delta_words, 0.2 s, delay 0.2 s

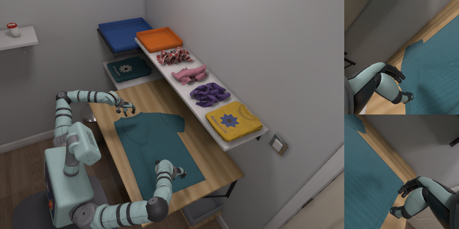R 115 1228 694, 0 100 0, 90 0 44, 36, tips 13 15 104, 18 63 105, 3 63 105. L -204 1185 1133, 5 100 -2, -81 2 -58, 36, tips 13 -15 105, 18 -63 105, 3 -64 105. Base. Camera 1330, 5 72 69, 100 -7 0

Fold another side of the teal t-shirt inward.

R right 0 open 1t500500500i500501500m500500500 L right 40 down 5 near 34 cw 7 tipleft 2t500500500i500499500m500500500 B500500500
